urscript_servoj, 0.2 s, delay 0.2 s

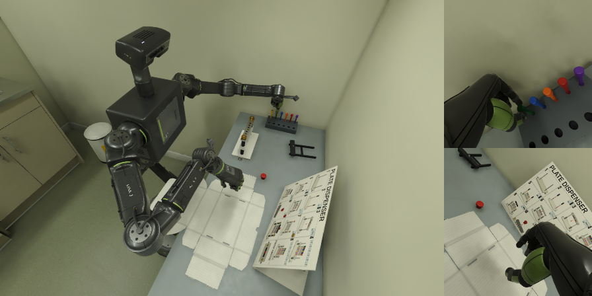R joints 77 48 -79 132 51 -80 64, 414 -104 172, 0 0 -100, 94 33 0, 28, tips 15 17 124, 15 76 125, 6 43 74, -10 40 66, -21 39 59. L joints 51 53 -37 64 24 -93 84, 516 596 94, 0 0 -100, -3 -100 0, 4, tips 15 -33 125, 15 -60 126, 6 -43 74, -10 -40 66, -21 -39 59. Torso joints 424. Base. Camera 524 -580 897, -22 66 -72, 95 32 1
servoj([1.3413, 0.8331, -1.3742, 2.3011, 0.8951, -1.3977, 1.1214]) # right
rq_move(182) # right
set_thumb([0.015, 0.017, 0.124]) # right
set_index([0.015, 0.076, 0.125]) # right
set_middle([0.006, 0.043, 0.074]) # right
set_ring([-0.010, 0.040, 0.066]) # right
set_little([-0.021, 0.039, 0.059]) # right
servoj([0.8840, 0.9268, -0.6490, 1.1162, 0.4197, -1.6295, 1.4599]) # left
rq_move(245) # left
set_thumb([0.015, -0.033, 0.125]) # left
set_index([0.015, -0.060, 0.126]) # left
set_middle([0.006, -0.043, 0.074]) # left
set_ring([-0.010, -0.040, 0.066]) # left
set_little([-0.021, -0.039, 0.059]) # left
set_torso([0.424])
set_base([0.000, 0.000, 0.0000])

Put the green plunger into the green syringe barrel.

set_thumb([0.015, 0.016, 0.124]) # right
set_index([0.015, 0.077, 0.125]) # right
servoj([0.9066, 0.9382, -0.6413, 1.1392, 0.4229, -1.6667, 1.4427]) # left
rq_move(255) # left
set_thumb([0.016, -0.043, 0.121]) # left
set_index([0.017, -0.051, 0.122]) # left
set_middle([0.006, -0.043, 0.071]) # left
set_ring([-0.010, -0.040, 0.063]) # left
set_little([-0.021, -0.039, 0.056]) # left
set_base([0.000, 0.000, -0.0003])
